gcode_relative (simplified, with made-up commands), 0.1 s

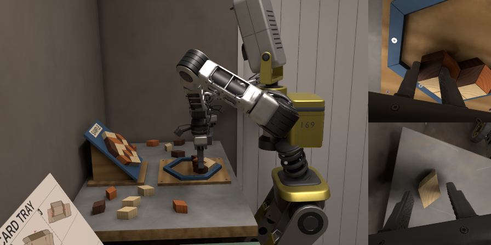R 276 -495 36, 0 0 -100, -61 79 0, 54. L 291 -65 53, -1 0 -100, 10 -100 0, 32. Base. Camera 240 1313 538, 8 -97 -23, -100 -8 -2

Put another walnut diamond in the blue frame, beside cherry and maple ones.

T2 G91 G1 X0.0 Y0.0 Z0.0 A0.0 B0.0 C0.0 S28.5
